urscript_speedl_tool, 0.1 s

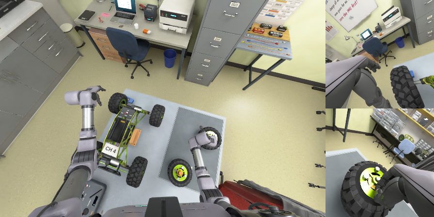R 363 916 86, -1 100 2, 100 1 -6, 9, tips 14 33 124, 21 58 126, 5 58 125, -12 43 56, -28 40 51. L -439 700 361, 0 100 0, 4 0 -100, 96, tips 15 12 123, 26 -105 124, 5 -106 125, -16 -106 122, -40 -102 103. Base. Camera 1773, 0 93 36, 100 0 0

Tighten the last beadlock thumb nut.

speedl(in_tool([0.000, 0.000, 0.000, 0.01, -0.02, 2.07]), a=5) # right
rq_move(255) # right
set_thumb([0.000, 0.000, 0.000]) # right
set_index([0.000, 0.000, 0.000]) # right
set_middle([0.000, 0.000, 0.000]) # right
set_ring([0.000, 0.000, 0.000]) # right
set_little([0.000, 0.000, 0.000]) # right
speedl(in_tool([0.000, 0.000, 0.000, 0.00, 0.00, 0.00]), a=5) # left
rq_move(0) # left
set_thumb([0.000, 0.000, 0.000]) # left
set_index([0.000, 0.000, 0.000]) # left
set_middle([0.000, 0.000, 0.000]) # left
set_ring([0.000, 0.000, 0.000]) # left
set_little([0.000, 0.000, 0.000]) # left
set_base([0.000, 0.000, 0.00])
